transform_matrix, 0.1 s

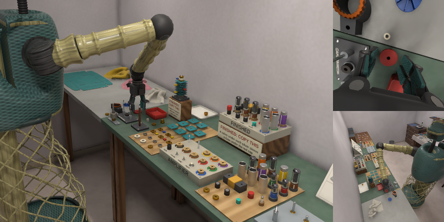R 629 -20 34, -1 0 -100, 100 -1 -1, 60. Base. Camera -321 -1737 819, 52 77 -38, 83 -55 2
matrix: 0.008 1.000 -0.007 0.629 1.000 -0.008 0.004 -0.020 0.004 -0.007 -1.000 0.034; gripper: 0.060
base: 0.000 0.000 0.000

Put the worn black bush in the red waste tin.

matrix: 0.008 1.000 -0.008 0.629 1.000 -0.008 0.005 -0.021 0.004 -0.008 -1.000 0.076
